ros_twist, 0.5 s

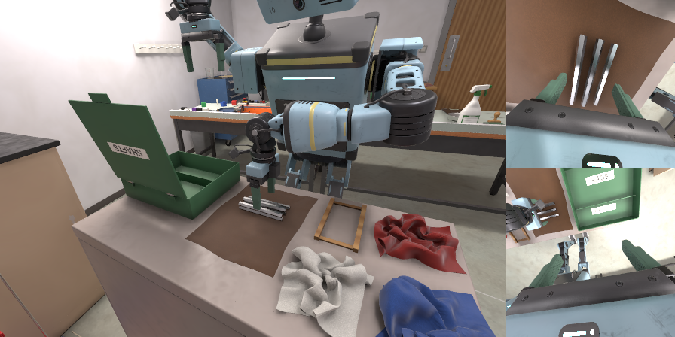R 338 -268 396, 0 0 -100, 0 -100 0, 110. L 432 -33 46, 0 0 -100, -100 1 0, 84. Base. Camera 946 226 420, -78 -44 -44, -47 88 -5

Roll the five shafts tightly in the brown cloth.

right_twist: {linear: {x: 0.000, y: 0.000, z: 0.000}, angular: {x: 0.00, y: 0.00, z: 0.00}}
right_gripper: {position: 0.110}
left_twist: {linear: {x: 0.001, y: 0.001, z: -0.038}, angular: {x: 0.00, y: 0.00, z: 0.00}}
left_gripper: {position: 0.084}
cmd_vel: {linear: {x: 0.000, y: 0.000}, angular: {z: 0.000}}
